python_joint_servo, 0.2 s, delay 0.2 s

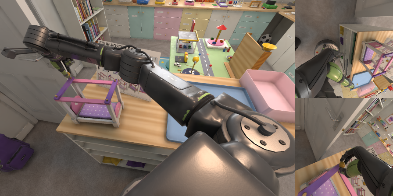R joints 86 2 -71 50 43 -82 57, 680 -21 251, 1 -1 -100, 98 -21 1, 17, tips 15 31 125, 24 63 126, 6 62 125, -10 41 59, -22 41 54. L joints -48 110 32 98 148 -61 81, 431 267 246, -7 -98 -18, -15 -16 98, 96, tips 15 12 123, 21 -106 124, 4 -106 125, -13 -107 122, -28 -104 102. Torso joints 446. Base. Head -37 49. Camera 86 -44 611, 52 -40 -76, -61 -80 0
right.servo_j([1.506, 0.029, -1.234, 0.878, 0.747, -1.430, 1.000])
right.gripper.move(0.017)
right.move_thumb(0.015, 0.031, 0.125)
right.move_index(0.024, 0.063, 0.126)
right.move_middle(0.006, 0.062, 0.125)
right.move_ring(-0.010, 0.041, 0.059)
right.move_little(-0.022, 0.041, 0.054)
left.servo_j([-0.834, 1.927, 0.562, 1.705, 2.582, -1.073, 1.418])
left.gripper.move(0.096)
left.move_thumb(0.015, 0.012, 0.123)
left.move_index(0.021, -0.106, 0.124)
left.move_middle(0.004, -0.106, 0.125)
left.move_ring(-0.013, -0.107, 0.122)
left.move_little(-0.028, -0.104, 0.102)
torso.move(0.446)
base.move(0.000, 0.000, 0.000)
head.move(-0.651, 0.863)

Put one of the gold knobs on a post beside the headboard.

right.servo_j([1.514, 0.040, -1.275, 0.878, 0.782, -1.404, 1.005])
right.gripper.move(0.003)
right.move_thumb(0.015, 0.037, 0.123)
right.move_index(0.024, 0.060, 0.125)
right.move_middle(0.006, 0.059, 0.124)
right.move_ring(-0.010, 0.042, 0.059)
right.move_little(-0.021, 0.041, 0.054)
left.servo_j([-0.832, 1.926, 0.562, 1.705, 2.582, -1.074, 1.420])
